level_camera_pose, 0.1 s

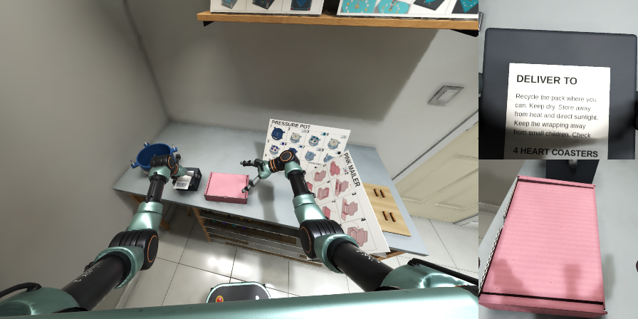R 24 645 467, -80 59 8, 0 -13 99, 126, tips 0 -75 146, 12 74 147, -12 74 147. L -293 707 515, 8 91 41, 99 -4 -10, 115, tips 0 67 148, 12 -65 147, -12 -66 149. Base. Head -3 48. Camera 1581, 0 74 67, 100 0 0
R506661367420559508500487599126t500500500i500500500m500500500 L427677379508591541599496490115t500500500i500500500m500500500 B500500500 E500500

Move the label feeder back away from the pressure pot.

R506661367420559508500487599123t500505500i500495500m500495500 L426680378511591539599493490090t500491503i500507502m500506502
